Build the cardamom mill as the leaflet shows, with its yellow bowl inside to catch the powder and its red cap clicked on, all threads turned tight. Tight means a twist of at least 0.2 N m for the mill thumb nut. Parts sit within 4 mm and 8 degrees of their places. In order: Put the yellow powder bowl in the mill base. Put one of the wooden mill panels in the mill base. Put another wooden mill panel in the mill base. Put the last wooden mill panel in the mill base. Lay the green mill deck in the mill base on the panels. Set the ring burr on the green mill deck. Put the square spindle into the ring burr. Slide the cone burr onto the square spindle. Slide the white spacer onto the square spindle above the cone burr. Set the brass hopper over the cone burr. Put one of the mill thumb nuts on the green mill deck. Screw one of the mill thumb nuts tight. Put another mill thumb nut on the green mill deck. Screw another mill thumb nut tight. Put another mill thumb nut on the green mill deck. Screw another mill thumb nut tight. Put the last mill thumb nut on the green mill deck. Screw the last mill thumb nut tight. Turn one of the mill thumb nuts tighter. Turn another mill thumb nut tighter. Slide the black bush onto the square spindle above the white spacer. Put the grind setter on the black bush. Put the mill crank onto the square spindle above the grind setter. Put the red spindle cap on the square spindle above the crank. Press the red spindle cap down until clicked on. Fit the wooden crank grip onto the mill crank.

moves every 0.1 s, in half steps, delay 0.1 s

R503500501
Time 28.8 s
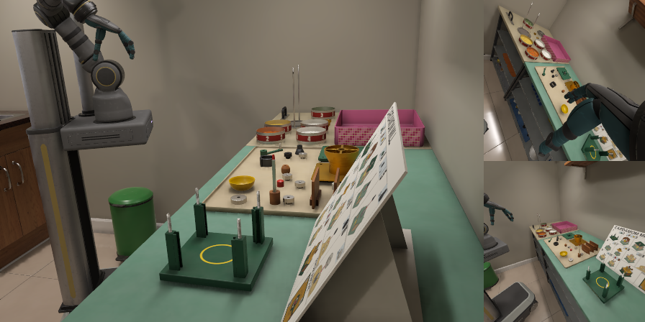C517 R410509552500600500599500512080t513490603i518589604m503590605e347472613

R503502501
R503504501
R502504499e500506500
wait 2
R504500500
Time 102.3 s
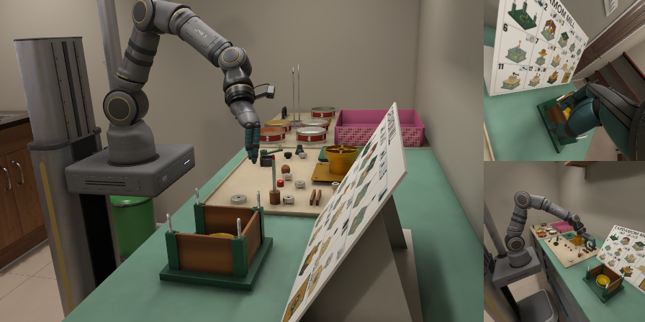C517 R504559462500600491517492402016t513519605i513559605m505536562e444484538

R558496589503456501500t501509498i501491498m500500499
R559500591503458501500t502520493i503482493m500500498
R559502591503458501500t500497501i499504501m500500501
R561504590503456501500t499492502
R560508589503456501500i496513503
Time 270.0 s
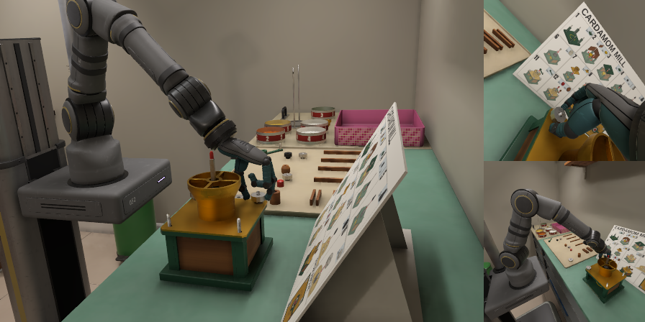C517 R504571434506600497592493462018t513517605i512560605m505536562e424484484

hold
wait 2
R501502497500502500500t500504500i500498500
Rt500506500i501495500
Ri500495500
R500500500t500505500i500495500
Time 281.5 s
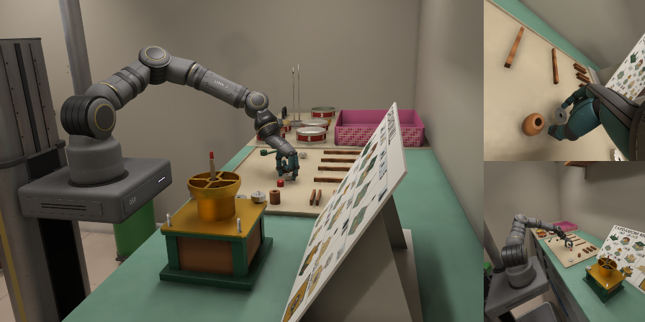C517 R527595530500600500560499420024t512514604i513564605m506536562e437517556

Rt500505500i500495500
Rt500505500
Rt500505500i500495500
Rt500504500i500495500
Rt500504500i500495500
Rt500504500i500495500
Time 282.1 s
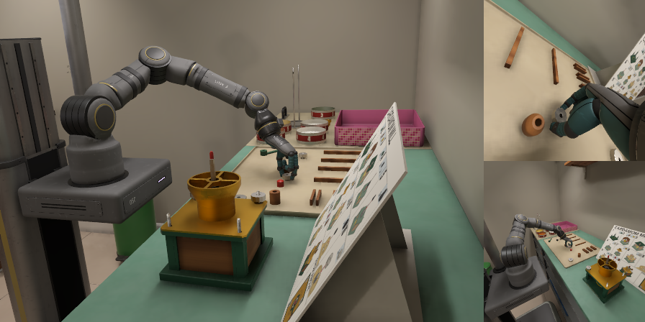C517 R527595530500600500560500420015t513519604i513559605m506536562e437517556

Rt500500499i500499500
Rt500504499i500496499
Rt501508498i501492498m500500498
Rt501511498i502489497m500500497
hold
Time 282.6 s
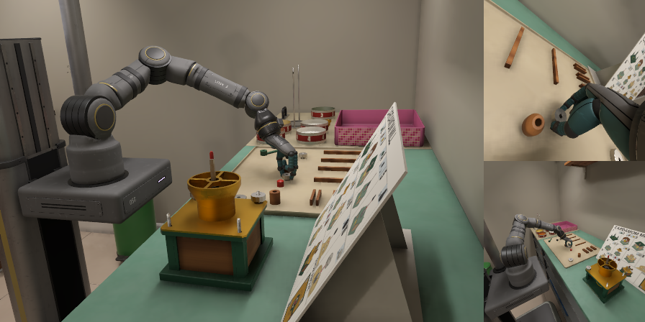C517 R527595530500600500560500420012t513521604i513556605m506536562e437517556

Rt501511497m500500497
Ri501489497m500500497
hold
Rm500500497
R501498497
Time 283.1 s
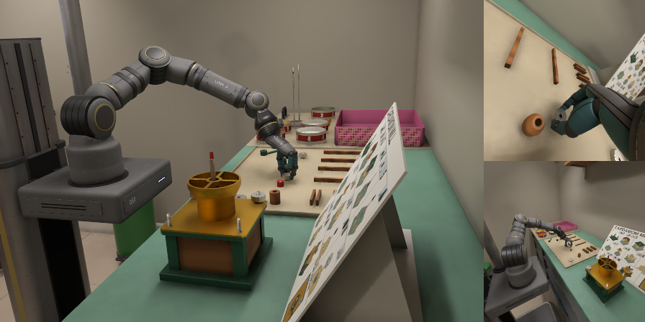C517 R527595530500600500560500420011t513522604i513555605m506536557e437517556

R500488496
R502476490500498500500m500501498
R504462478500494500500
R510456462500490500500
R515448441500484500500
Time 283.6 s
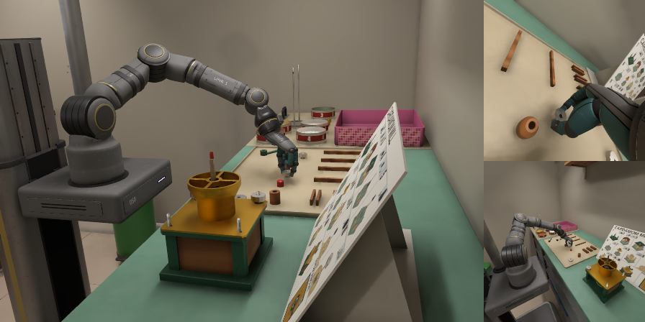C517 R527591528500600500561499421011t513522604i513555605m506537554e437514555

R520444423501480502500
R524446405500476500500
R524454392500474500500
R523460385502472499500
R520464380500472500500
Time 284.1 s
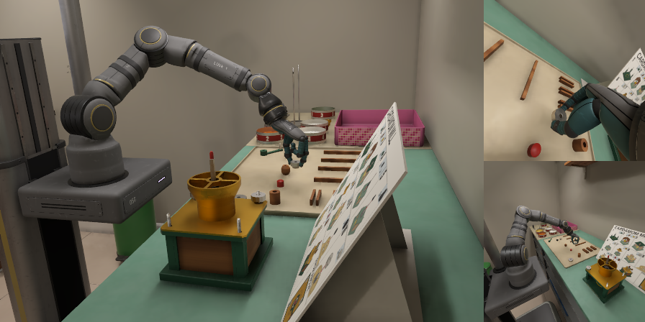C517 R532579511500600500573500432011t513522604i513555605m506537553e440502543

R516464380500472500500
R512466380500472500500
R507466380502470499500
R500466379502470499500e501476394
R490464377500470500500
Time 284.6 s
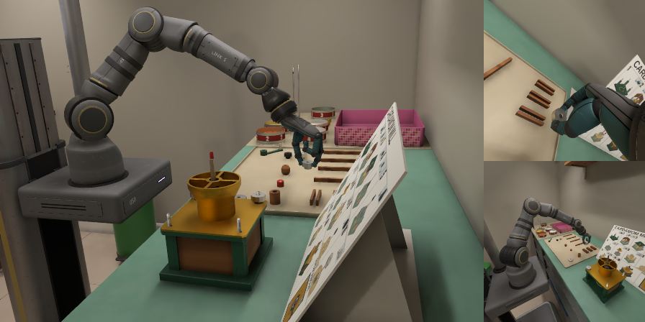C517 R535572484500600500587500450011t513522604i513555605m506537553e444493519

R482466379500472500500
R474466381499472498500
R468470382500472500500
R458470385500470500500
R450472386500470500500
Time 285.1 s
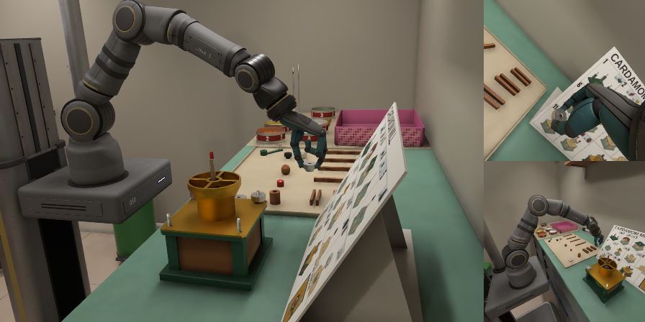C517 R532565459500600500595500469011t513522604i513555605m506537553e442490498

R443472390502470499500
R437474393500472500500
R431476398500472500500
R427476400500472500500
R422480403500472500500
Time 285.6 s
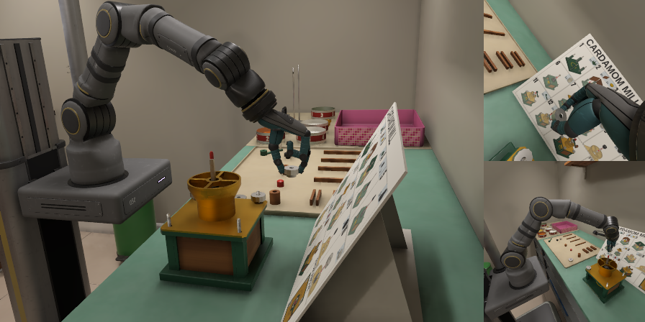C517 R518558432500600500600500494011t513522604i513555605m506537553e437491482

R422484407500472500500
R427498416500474500500
R435510428500476500500
R447522444500482500500
R461526457500486500500
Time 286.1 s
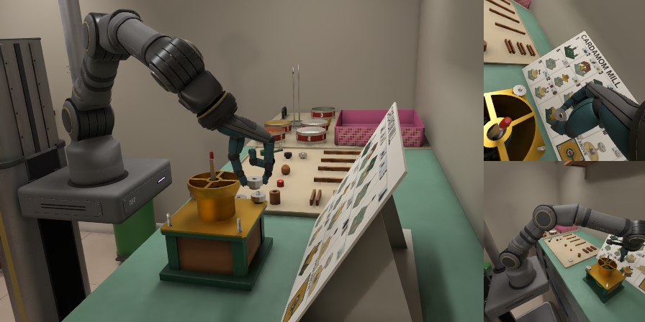C517 R501556411500600500599499516011t513522604i513555605m506537553e433498468

R476528474
R487526487500494500500
R496518496
hold
hold
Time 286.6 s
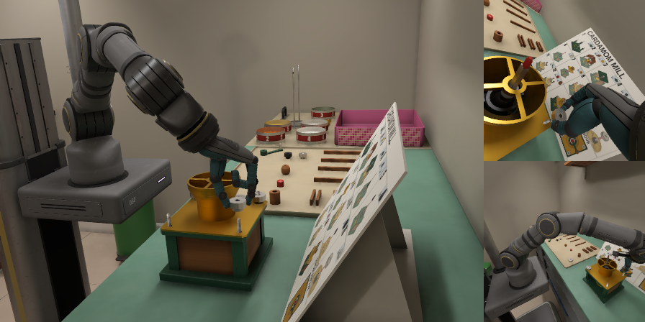C517 R495562405501600501597499523011t513522604i513555605m506537553e432502463

hold
hold
hold
hold
R501500502
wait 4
R498502501
R498508501498500501500
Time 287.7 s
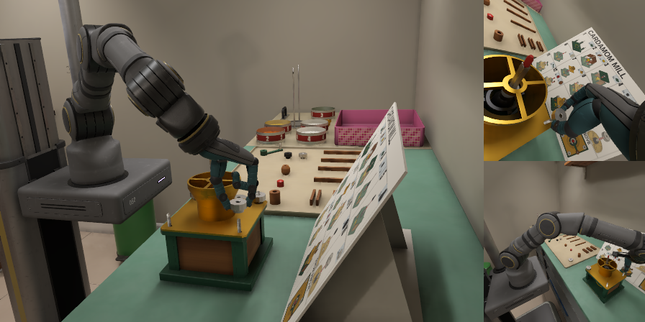C517 R496562405501600500597499523011t513522604i513555605m506537553e432502463

R498512501497500499500
R500512500497500499500
R500512500497500499500
R500512500
R501512502t500510498m500501499
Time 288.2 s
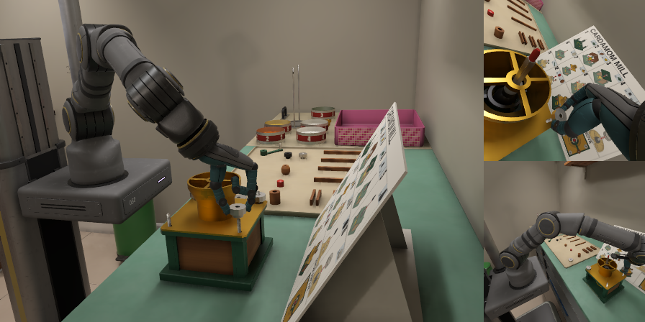C517 R495564405501600499597499523011t513522604i513555605m506537553e432502463

R500512500
R500512500
R500514500
R500514500
R500512500
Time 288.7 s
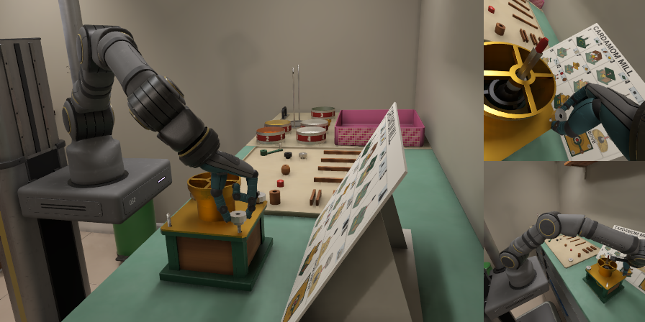C517 R495567405501600499597499523012t512522604i513555605m506538552e432502463

R500512500
R500512500
hold
hold
hold
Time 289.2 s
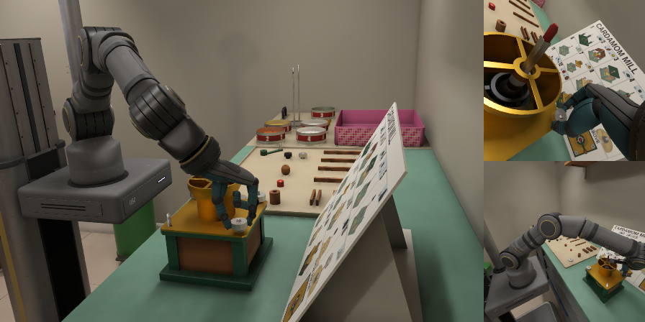C517 R495570405501600499597499523012t512522604i513555605m506538552e433503462

R500500500t501505499i501494499
Rt500499500i500499500
Ri500501500
Rt500498500i500501500
Rt500498500i500502500
Rt500497500i500503500
Rt500493500i500508500m500499504
Rt501495500m500499505
Rt501496500i500505500
Rm499500505
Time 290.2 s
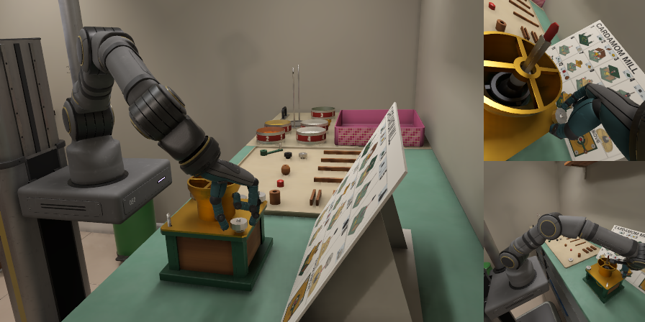C517 R495570405501600499597499523021t512516604i512562606m506538554e433503462

Rm499500505
hold
hold
Rm500500501
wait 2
R504498500
R508498503503500501500
